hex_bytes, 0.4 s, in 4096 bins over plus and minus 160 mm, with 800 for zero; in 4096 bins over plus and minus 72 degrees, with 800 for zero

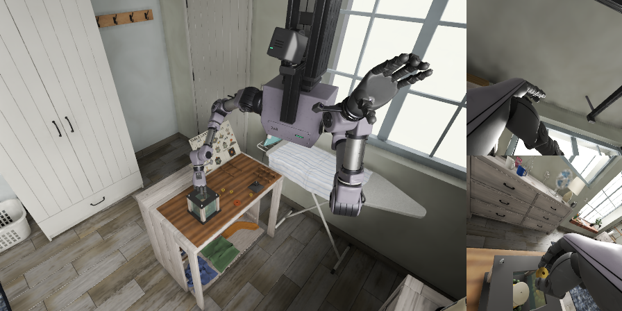R -177 1113 1096, -1 100 0, 17 0 -99, 16, tips 14 31 124, 22 62 125, 5 62 125, -12 43 56, -28 40 50. L 295 196 458, -10 -25 -96, -35 91 -20, 96, tips 15 12 123, 26 -105 124, 5 -106 125, -16 -106 122, -40 -102 103. Base. Camera 1322, 0 61 79, 100 0 0

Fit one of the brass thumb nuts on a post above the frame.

78C96D7B77FA804402FCC800800800800800800800800800800800800800800800800800800800800800000800800800800800800800800800800800800800800800800800800
